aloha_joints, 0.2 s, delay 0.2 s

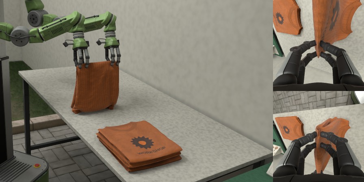R joints -32 6 56 54 107 136 11, 559 -3 280, 30 -23 -93, -73 56 -38, 5, tips 18 -9 147, 18 12 145, -18 10 146, -18 -11 147. L joints 1 16 57 36 50 -111 0, 676 146 281, 29 -23 -93, -73 57 -38, 3, tips 18 7 146, 18 -12 146, -18 -8 147, -18 11 146. Torso joints 841. Base. Camera 1412 -1502 775, -31 89 -34, 93 36 8
[0.012, 0.283, 0.987, 0.631, 0.871, -1.943, -0.001, 0.02, 0.018, 0.007, 0.146, 0.018, -0.012, 0.146, -0.018, -0.008, 0.147, -0.018, 0.011, 0.146, -0.561, 0.105, 0.972, 0.951, 1.871, 2.373, 0.185, 0.04, 0.018, -0.009, 0.147, 0.018, 0.012, 0.145, -0.018, 0.010, 0.146, -0.018, -0.011, 0.147, 0.841, 0.000, 0.000, 0.000]

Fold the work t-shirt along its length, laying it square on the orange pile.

[-0.029, 0.426, 0.830, 0.556, 0.786, -1.823, -0.043, 0.00, 0.018, -0.017, 0.132, 0.018, 0.024, 0.124, -0.018, 0.028, 0.123, -0.018, -0.024, 0.124, -0.492, 0.165, 0.868, 0.947, 1.979, 2.267, 0.219, 0.00, 0.018, 0.019, 0.130, 0.018, -0.022, 0.125, -0.018, -0.025, 0.124, -0.018, 0.024, 0.123, 0.841, 0.000, 0.000, 0.000]
